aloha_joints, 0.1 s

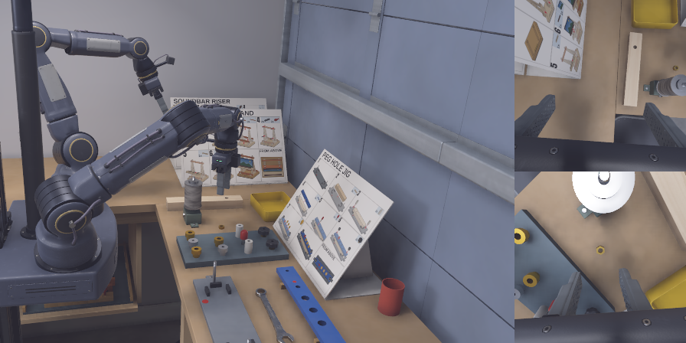R joints -18 61 37 67 -47 80 -91, 499 94 139, 0 0 -100, 50 87 0, 46. L joints 21 -20 2 108 -10 62 -19, 341 374 314, 42 1 -91, 3 -100 0, 110. Torso joints 557. Base. Camera 181 -1379 747, 26 90 -34, 97 -25 7
[0.365, -0.355, 0.036, 1.887, -0.176, 1.079, -0.334, 1.00, -0.316, 1.059, 0.639, 1.162, -0.817, 1.399, -1.582, 0.42, 0.557, 0.000, 0.000, 0.000]

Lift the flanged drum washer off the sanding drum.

[0.365, -0.355, 0.036, 1.884, -0.176, 1.083, -0.334, 1.00, -0.358, 1.022, 0.680, 1.120, -0.799, 1.493, -1.564, 0.42, 0.556, 0.000, 0.000, 0.000]
